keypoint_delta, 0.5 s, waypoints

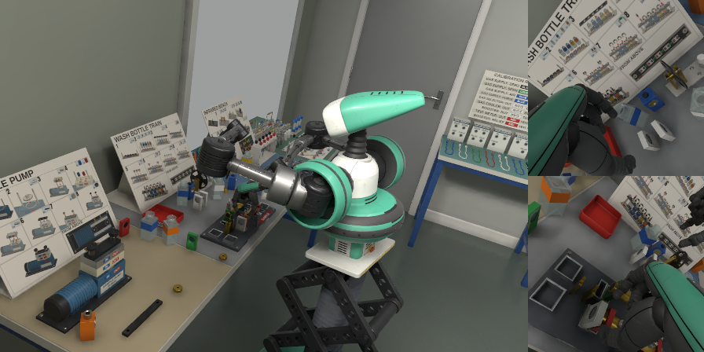R 57 783 1374, 2 100 0, -92 1 39, 25, tips 15 19 124, 15 74 125, 6 43 74, -10 41 65, -22 40 58. L -100 712 1512, -3 100 -8, 89 -1 -45, 37, tips 15 -11 124, 15 -83 125, 6 -44 74, -10 -40 66, -21 -39 59. Base. Camera 882, 7 42 91, 99 -17 0

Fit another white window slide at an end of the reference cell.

R520464609504501498496501502t500500500i500500500m500500501r500499501l500500501 L498515508479496482495496474t500495500i500508500m500500500r500499499l500500500 B500500500
